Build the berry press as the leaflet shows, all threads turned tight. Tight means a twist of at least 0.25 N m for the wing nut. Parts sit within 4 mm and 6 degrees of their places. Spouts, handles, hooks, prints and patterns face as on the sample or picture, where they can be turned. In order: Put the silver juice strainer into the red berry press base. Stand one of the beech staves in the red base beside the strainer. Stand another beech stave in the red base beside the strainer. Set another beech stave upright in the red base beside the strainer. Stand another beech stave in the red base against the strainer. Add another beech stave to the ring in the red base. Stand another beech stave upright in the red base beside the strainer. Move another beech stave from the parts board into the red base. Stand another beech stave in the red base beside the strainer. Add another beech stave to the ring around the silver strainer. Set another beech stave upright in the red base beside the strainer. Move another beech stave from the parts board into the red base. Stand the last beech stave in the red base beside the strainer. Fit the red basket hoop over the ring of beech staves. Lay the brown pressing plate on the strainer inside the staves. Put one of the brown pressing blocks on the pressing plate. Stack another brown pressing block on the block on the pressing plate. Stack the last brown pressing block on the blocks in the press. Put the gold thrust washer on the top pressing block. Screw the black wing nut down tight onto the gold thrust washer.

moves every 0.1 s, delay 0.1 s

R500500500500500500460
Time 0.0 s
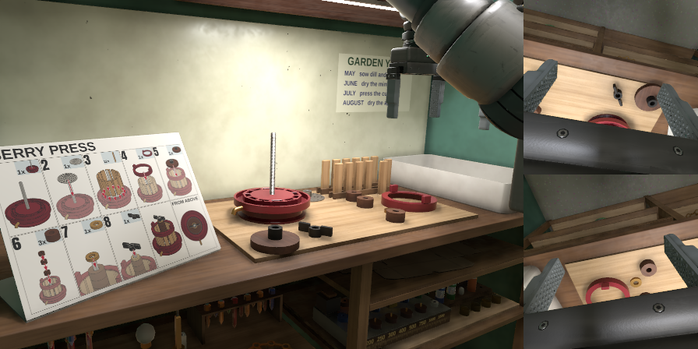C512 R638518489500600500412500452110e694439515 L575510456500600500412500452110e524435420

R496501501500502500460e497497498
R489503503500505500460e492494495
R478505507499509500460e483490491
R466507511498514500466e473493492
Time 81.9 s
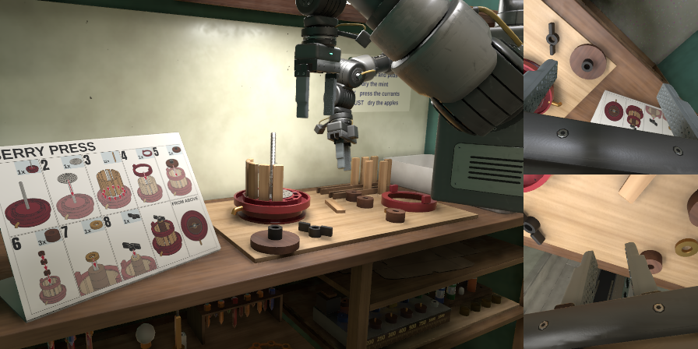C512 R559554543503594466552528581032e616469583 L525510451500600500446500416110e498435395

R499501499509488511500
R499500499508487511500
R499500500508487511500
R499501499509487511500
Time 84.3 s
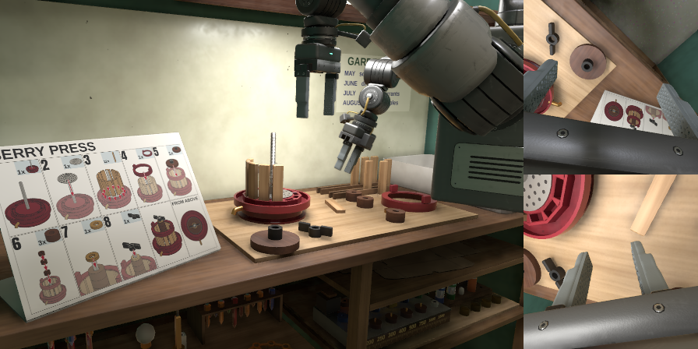C512 R558555542463593498569529567044e624469584 L525510452500600500446500416110e498435395

R498516510508513497500
R498518512510515497500e457493485
R498518512510516497500
R499518512510516497500
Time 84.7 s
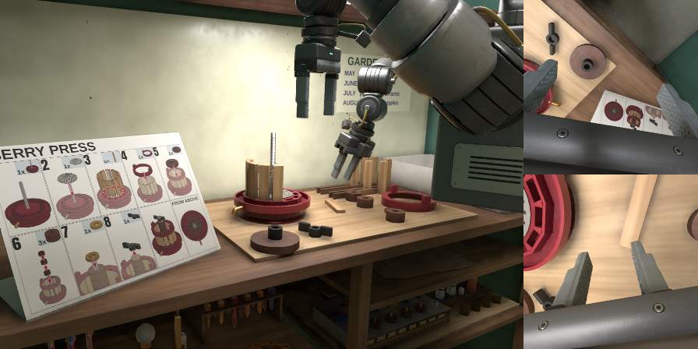C512 R557562546467593515581519555044e611467581 L525510452500600500446500416110e498435395

R500519511510516497500
R501518511510516496500
R501518510510516496500
R501518508510516496500
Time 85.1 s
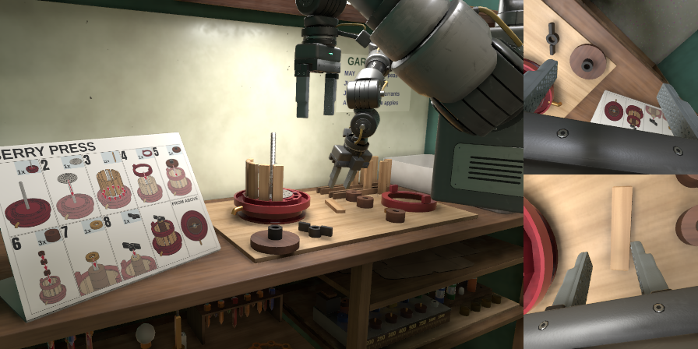C512 R557570551478591535593509536044e591468571 L525510452500600500446500416110e498435395

R501517507509514496500
R502513504507511497500e471508477
R502509502504507498500e480502481
R501504501502504499500
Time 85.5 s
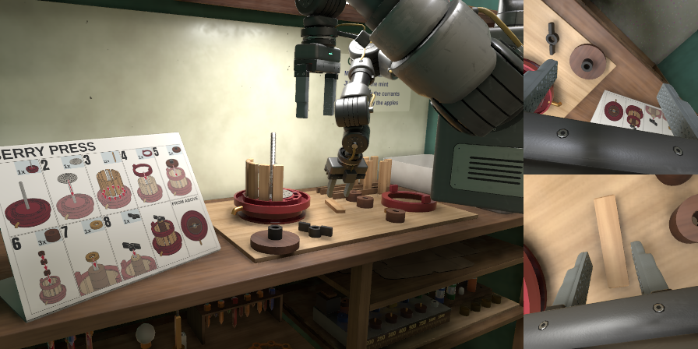C512 R557576554490587549598501518044e576473561 L525510452500600500446500416110e498435395

hold
hold
hold
R499506499
R499512499
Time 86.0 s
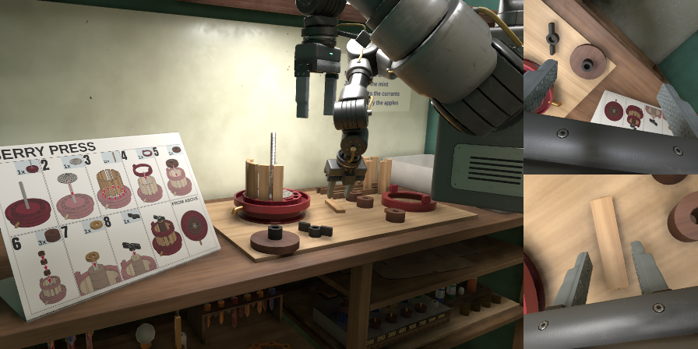C512 R557577554492586550599500516044e573473558 L525510452500600500446500416110e498435395

R499517499
R500518499
R500514500
R500508500
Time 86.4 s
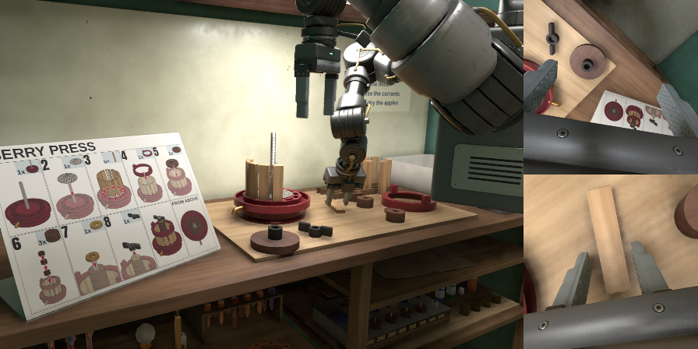C512 R557583553492586550599500516044e571479558 L525510452500600500446500416110e498435395

hold
hold
R500500500500500500460
R500500500500500500460
R500500500500500500460
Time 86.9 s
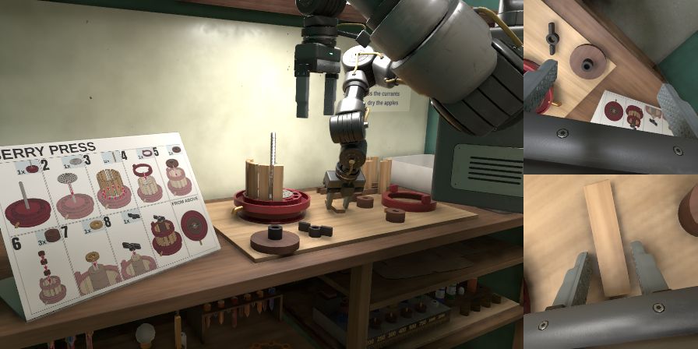C512 R557586553492586550599500516044e571481558 L525510451500600500446500416110e498435395

hold
R500500500500500500472
hold
R500499500
R500493500499500500500
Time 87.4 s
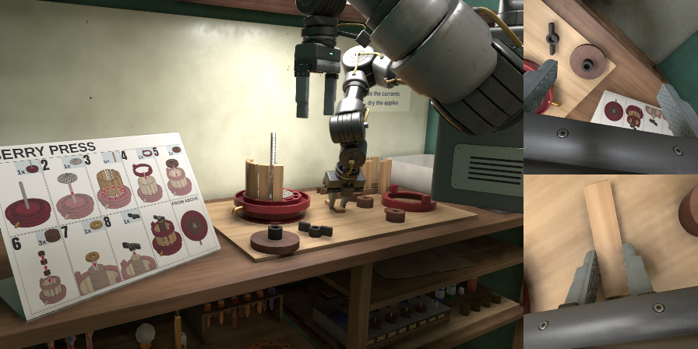C512 R557586553492586550599500516027e571481558 L525510451500600500446500416110e498435395

R501486500497501500500
R503484500491502500500
R504486500485503500500
R503488499482503500500
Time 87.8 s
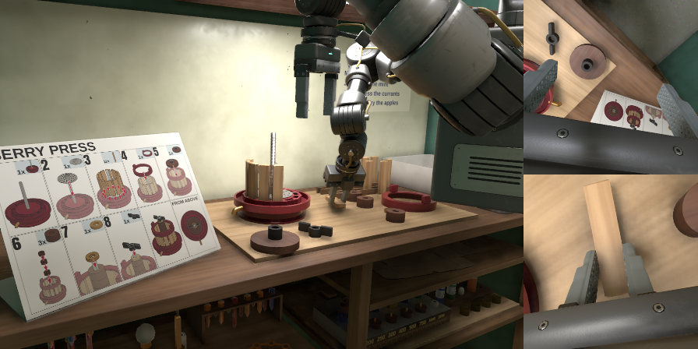C512 R557581553493589545599501514027e576476562 L525510451500600500446500416110e498435395

R502489499481503500500
R503489499481504500500e548504530
R503489499482504500500
R503491499482504500500
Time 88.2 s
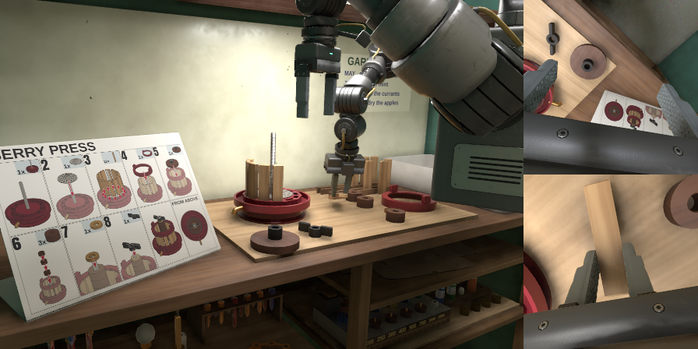C512 R559576553495598519600504509027e596473576 L525510452500600500446500416110e498435395

R503490499481504500500
R503490498481504500500
R502490498481504500500
R503491499482504500500
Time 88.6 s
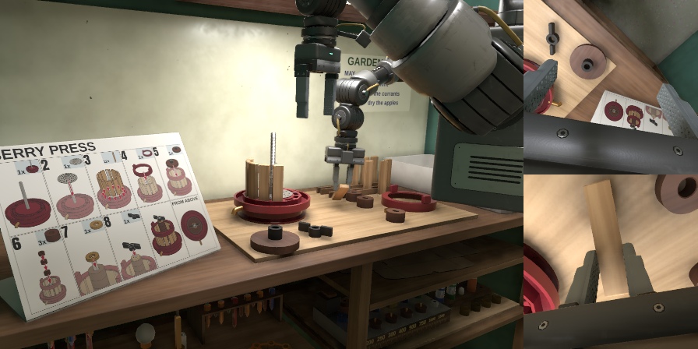C512 R560571552495599488600505501027e615476584 L525510452500600500446500416110e498435395

R502491499482503500500
R502491499482503500500
R502492498481504501500
R502493498481504501500
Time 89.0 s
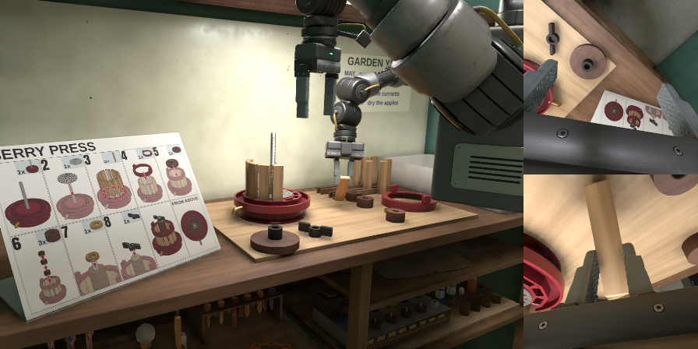C512 R561567552494592462600504495027e624480587 L525510452500600500446500416110e498435395

R502494498481504501500
R502495499482504501500
R501495499482504501500
R500497498482504501500
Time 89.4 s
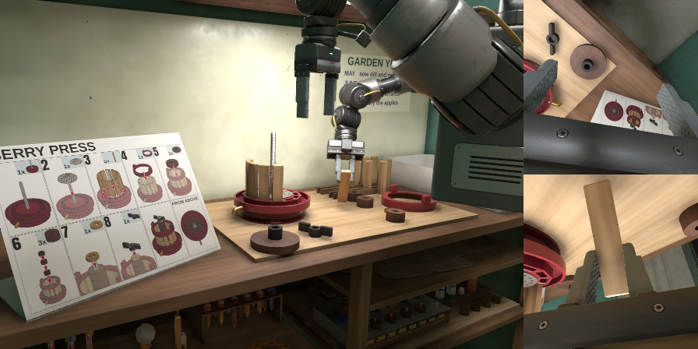C512 R562565551491581441599503488027e628485588 L525510452500600500446500416110e498435395

R500498498481504502500
R500500498482504502500
R500502498484504502500
R500503499488503502500
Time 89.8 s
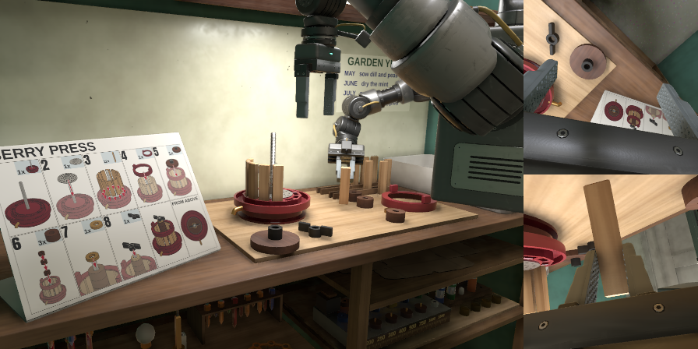C512 R562564550485561422598501482027e632492589 L525510452500600500446500416110e498435395

R500502499492502502500
R500501499496501501500
hold
hold
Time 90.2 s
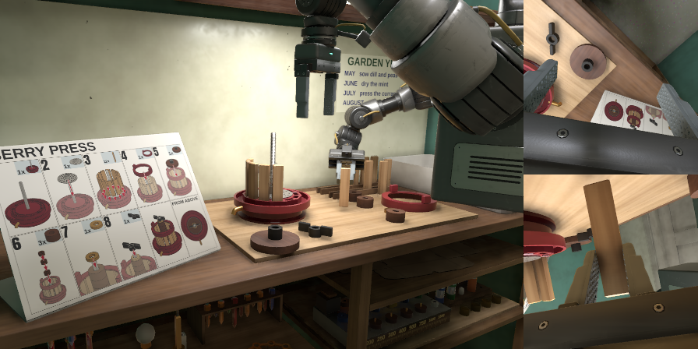C512 R562565550481550416598501479027e633497590 L525510452500600500446500416110e498435395

hold
R499505499
R499510499
R499509499501500500500
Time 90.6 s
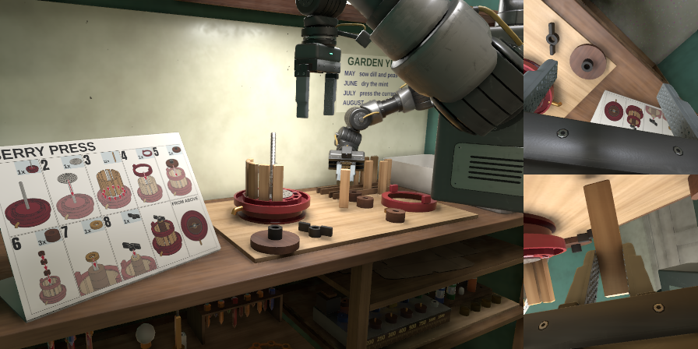C512 R562567550482550415598500479027e632498589 L525510451500600500446500416110e498435395

R500506500
hold
hold
R500502500500500499517
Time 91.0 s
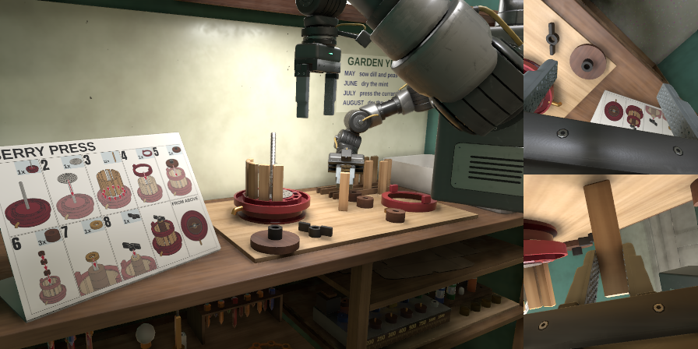C512 R561568550481551416598501479027e632499589 L525510451500600500446500416110e498435395

hold
hold
hold
hold
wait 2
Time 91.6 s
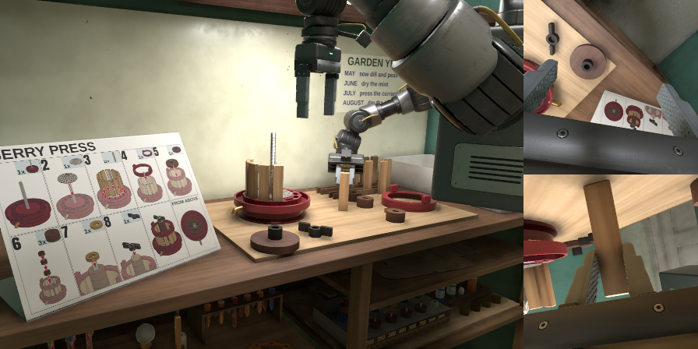C512 R561568550482550416598501479027e632499589 L525510451500600500446500416110e498435395

hold
R501495502
R502488506
R503480510502498500500e500481500
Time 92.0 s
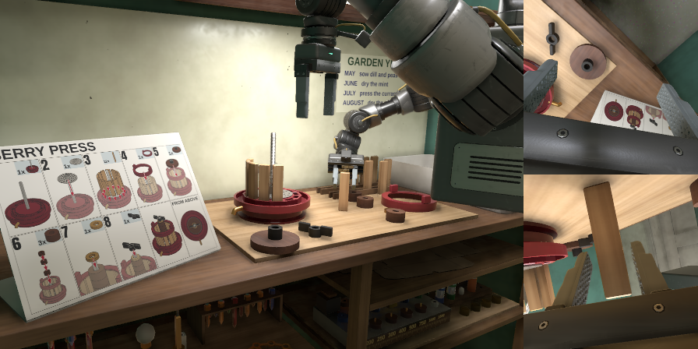C512 R561568550482551416598500479044e632499589 L525510452500600500446500416110e498435395

R504473513504496500500
R504474511507493501500
R503484505510489502500
R502491500512486504500
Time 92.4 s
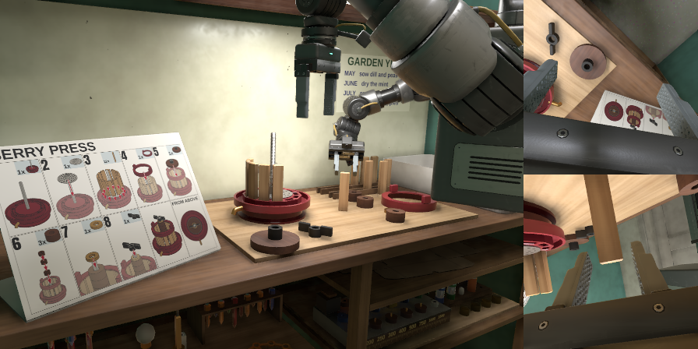C512 R563557555487557419599503486044e629486589 L525510452500600500446500416110e498435395

R501495498513486505500
R501497498513486505488
R501498499513487506500e491486496
R500497499513487507500
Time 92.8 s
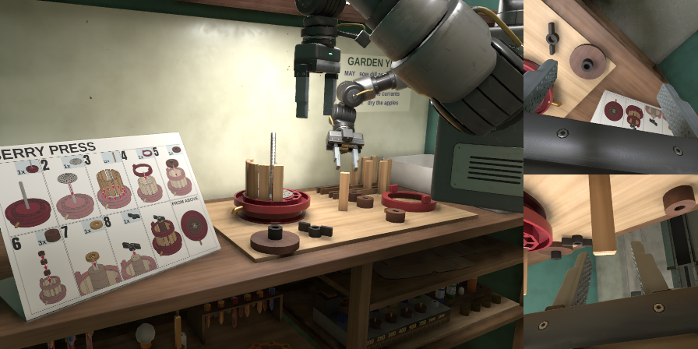C512 R564555555497569428599510506044e625479587 L525510452500600500446500416110e498435395

R500498498513486507500
R500499498513487507500
R500499498512487508500
R500499499512487508500
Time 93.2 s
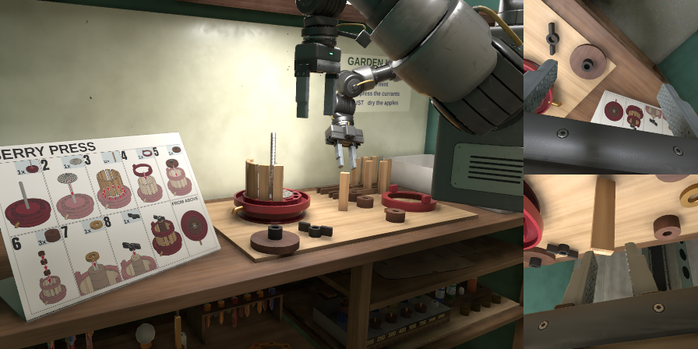C512 R564555554502582443595517528032e623473586 L525510452500600500446500416110e498435395

R499500499512487508500
R499499499512487508500
R499499498512487509500
R499499498512487509500
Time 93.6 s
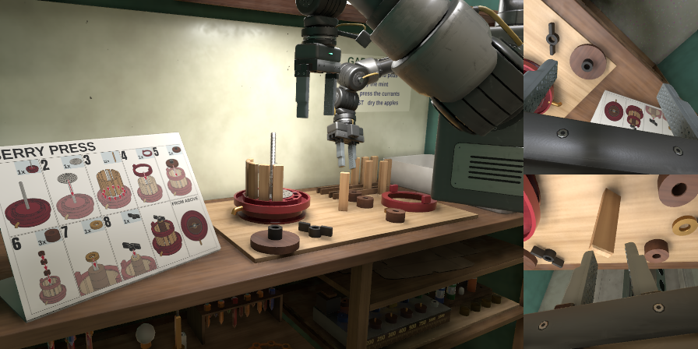C512 R564554554501591459585521549032e623469584 L525510452500600500446500416110e498435395

R499500499512487509500e503501500
R498500499511487508500
R498500498511487508500
R498499498512487509500
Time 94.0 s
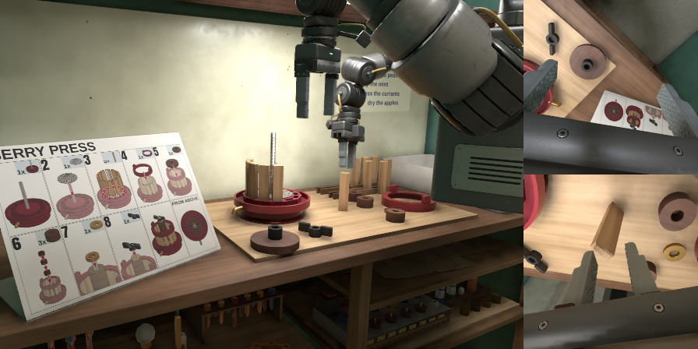C512 R563554553494597477568521570032e624467584 L525510452500600500446500416110e498435395

R498499498512487509500
R498499498511488509500
R497499498511487509500
R497499498511487509500
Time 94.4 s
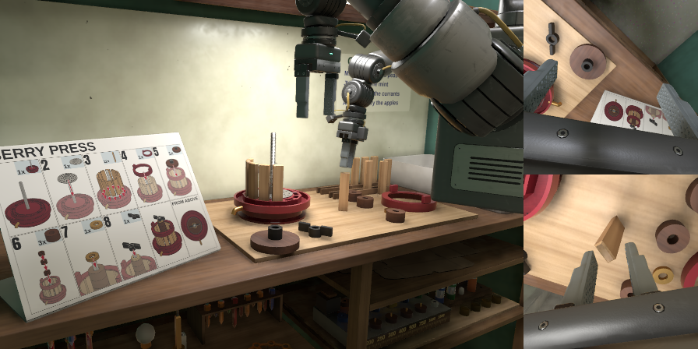C512 R562554552485598490553516583032e625466584 L525510451500600500446500416110e498435395

R497499497511487509500
R498500497511488509500
R498500497510488508500
R498499497509490507500
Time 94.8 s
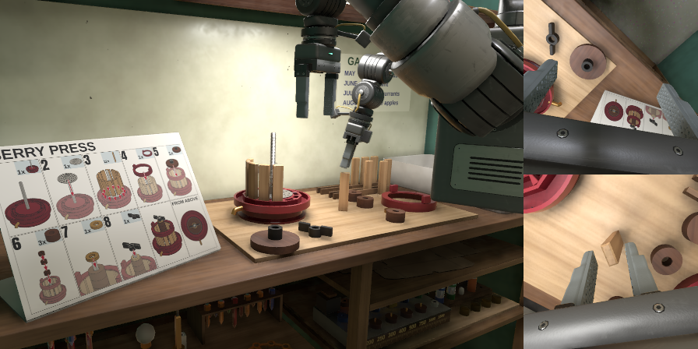C512 R561554551471596504532506595032e626465584 L525510451500600500446500416110e498435395

R498499498507492506500
R499500498504495504500
hold
hold
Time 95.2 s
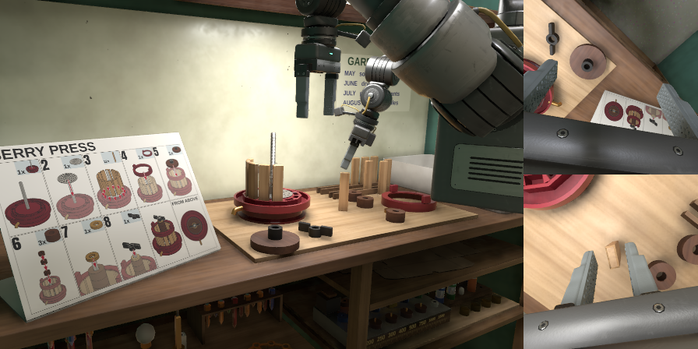C512 R560553550463593508521500598032e626466584 L525510452500600500446500416110e498435395

hold
R500507501
R500514500
R500521500500499500500e493511502
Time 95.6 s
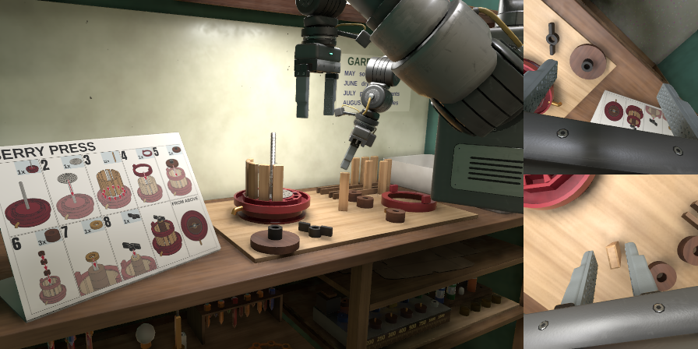C512 R560554550463593508522500598032e626467584 L525510451500600500446500416110e498435395

R500523500
R500517500
R500509500
hold
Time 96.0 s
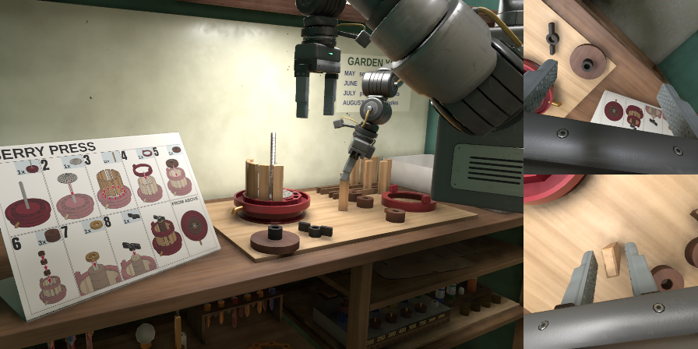C512 R560563550463593508521500598032e623472585 L525510452500600500446500416110e498435395

R501501500
R500500500500500500468
hold
hold
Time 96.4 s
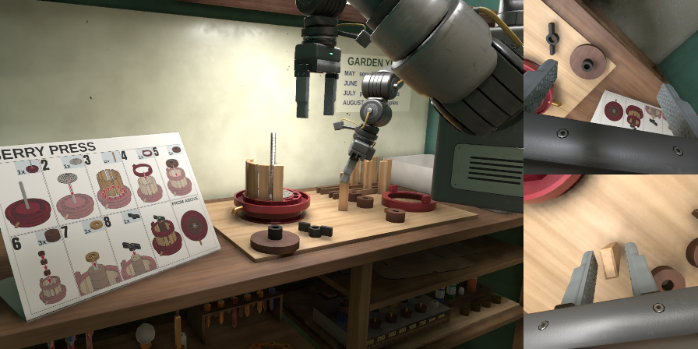C512 R560564550463593508521500598032e623473585 L525510451500600500446500416110e498435395

hold
hold
hold
R500499500
R500491500
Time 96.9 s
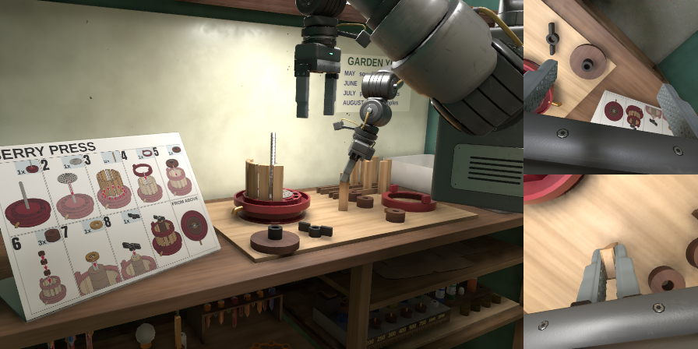C512 R560564550463593508521500598011e623473585 L525510452500600500446500416110e498435395

R500481499500499500500
R498466497500493500500
R494457495500487500500
R485463491500484500500
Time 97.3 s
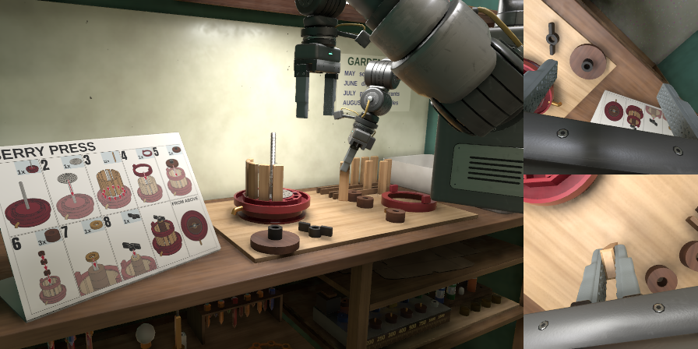C512 R559553549463593505514500599011e626468585 L525510452500600500446500416110e498435395

R475476486500482500500e489484493
R466489482500480500500
R462498480500480500500
R462502478500480500500
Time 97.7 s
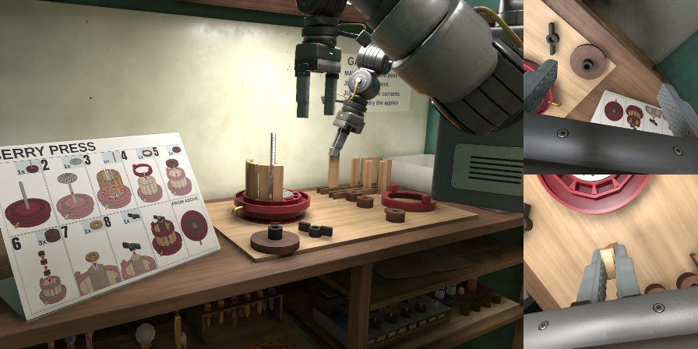C512 R548544543463593495486500599011e623461582 L525510451500600500446500416110e498435395

R463502479500480500500
R463502479500480500500
R463502479500481501500e466501487
R464502479500481501500e467500485
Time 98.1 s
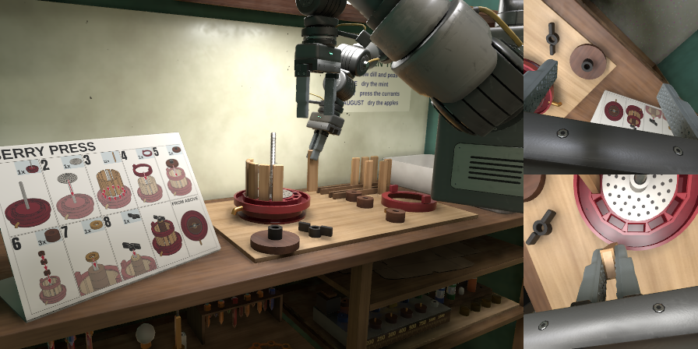C512 R532545534467593485457500590011e607463577 L525510452500600500446500416110e498435395

R466502480500482500500e467501484
R474501485500486500500e475502487
R482501490500491501500e484502491
R492500496
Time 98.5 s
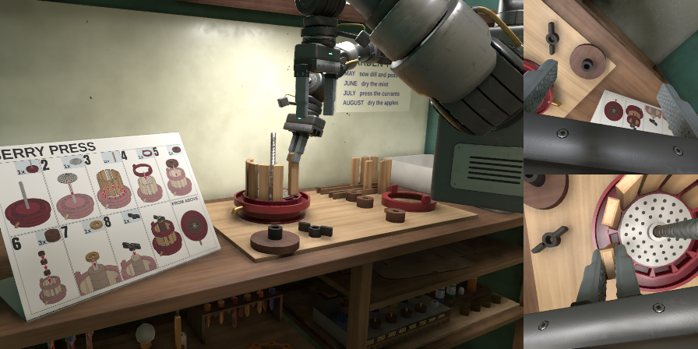C512 R519546526471593477437500578011e593463570 L525510451500600500446500416110e498435395

R498500499500499500500
hold
hold
R499503499499500500500
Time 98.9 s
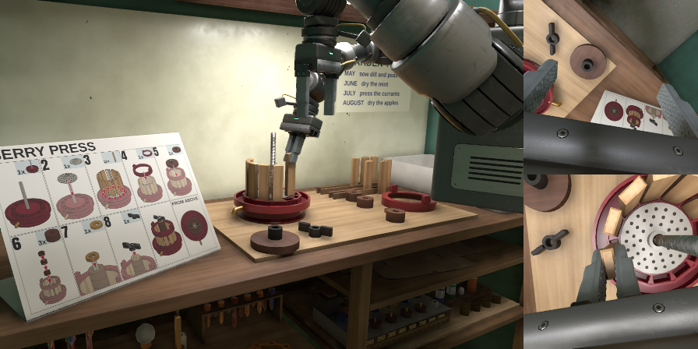C512 R518546525471593476436499576011e591463569 L525510452500600500446500416110e498435395

R499506498
R499508498
R500509499
R500511500
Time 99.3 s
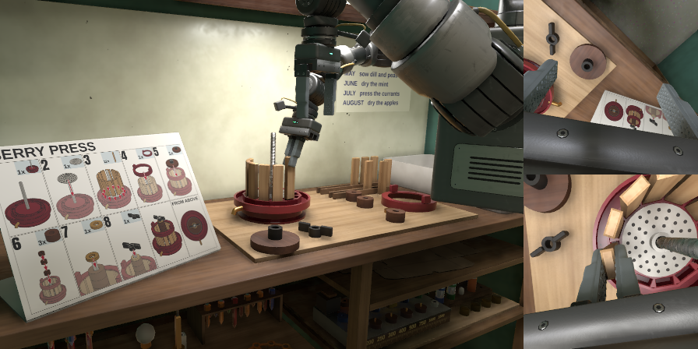C512 R517549525471593476435500576011e590465569 L525510452500600500446500416110e498435395

R500512500
R500511500
R500508500
hold
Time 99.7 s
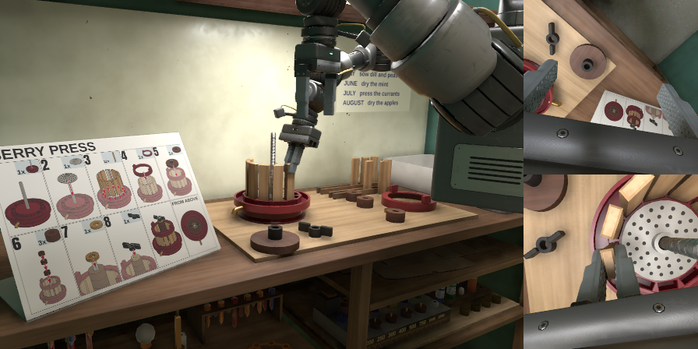C512 R517554525471593476436500576011e589468570 L525510452500600500446500416110e498435395

hold
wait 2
R500502500500500500510
hold
hold
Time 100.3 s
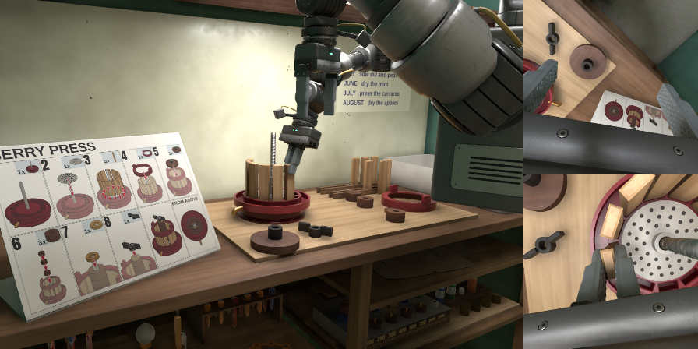C512 R517554525471593476436500576011e589469570 L525510451500600500446500416110e498435395

hold
R500495500
R501486500
R500475501498500501500
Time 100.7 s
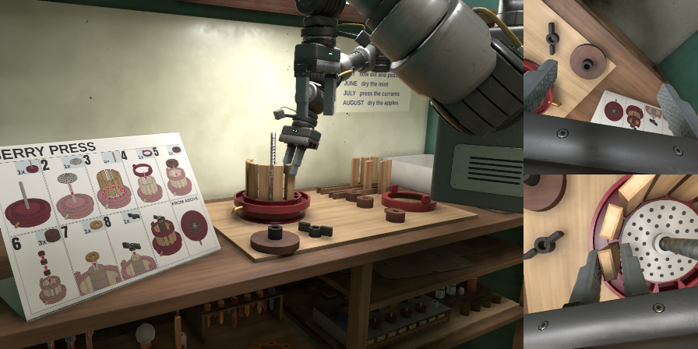C512 R517553525471593476436500576021e589467570 L525510452500600500446500416110e498435395

R498466501494500502500
R509471508494500501511
R530486519497501500500e535492516
R546499526501502498500
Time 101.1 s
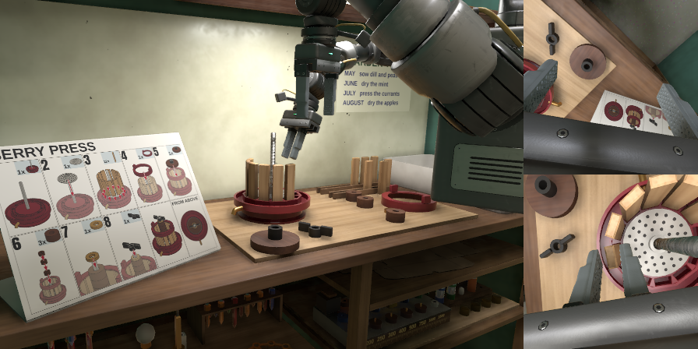C512 R520541527470591470436504577021e600463574 L525510451500600500446500416110e498435395

R552503527503503497500
R552505527504503496500
R551505527505502495500
R550505528505502495500
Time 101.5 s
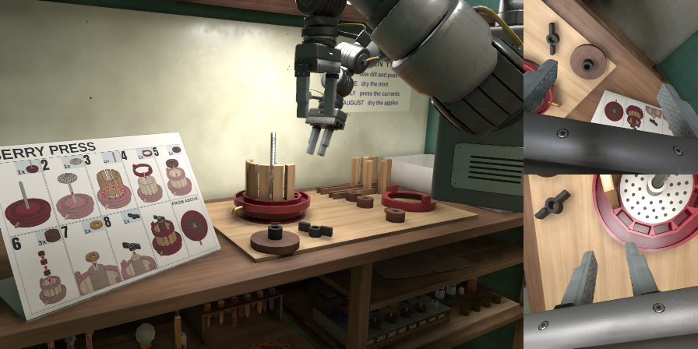C512 R539542538472592475439503579032e614463580 L525510452500600500446500416110e497435395

R550506530505503495500e543500507
R549505533505503494500
R547504536504502494500
R544503540504502493500
